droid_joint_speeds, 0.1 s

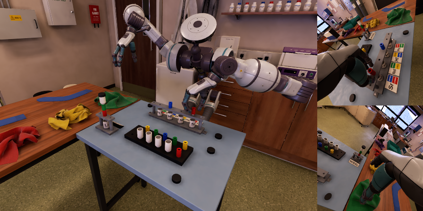R joints 20 134 36 120 102 -57 58, 658 -218 1151, 0 0 -100, 100 0 0, 119, tips 21 -14 152, 30 130 154, 6 130 155. L joints 113 69 -60 122 91 -71 8, 648 238 975, -1 0 -100, -71 70 1, 33, tips 21 -31 153, 34 -85 154, 9 -85 154. Torso joints 287. Camera 1387 544 1374, -73 -52 -45, -59 81 1

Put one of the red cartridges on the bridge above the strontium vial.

[0.00, 0.00, 0.00, 0.00, 0.00, 0.00, 0.00, 0.00, 0.000, 0.000, 0.000, 0.000, 0.000, 0.000, 0.000, 0.000, 0.000, 0.12, -0.02, 0.11, -0.05, 0.15, -0.18, 0.00, 0.74, 0.000, 0.000, 0.000, 0.000, 0.000, 0.000, 0.000, 0.000, 0.000, 0.000]
